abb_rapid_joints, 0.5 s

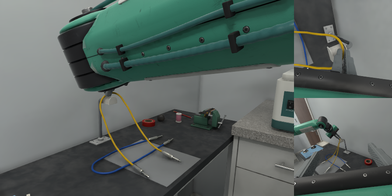R joints 78 122 -89 109 6 53 -100, 393 -573 1225, 77 63 -7, 64 -77 -1, 110. L joints 78 -11 -76 54 -134 75 129, 748 -196 1051, 53 -12 -84, 75 -40 52, 5. Torso joints 709. Camera 226 400 1199, 51 -83 -21, -85 -52 1
T_ROB_R: MoveAbsJ [78.0,121.9,-89.0,109.0,6.2,52.6,-100.0], vmax, fine, tool0;
T_ROB_R: g_MoveTo 110.0;
T_ROB_L: MoveAbsJ [78.3,-11.5,-75.9,53.9,-134.4,75.3,129.3], vmax, fine, tool0;
T_ROB_L: g_MoveTo 5.0;
Set_torso [709.1];

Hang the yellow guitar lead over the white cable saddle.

T_ROB_L: MoveAbsJ [78.4,-11.3,-75.9,54.4,-134.4,75.6,129.5], vmax, fine, tool0;
T_ROB_L: g_MoveTo 0.0;
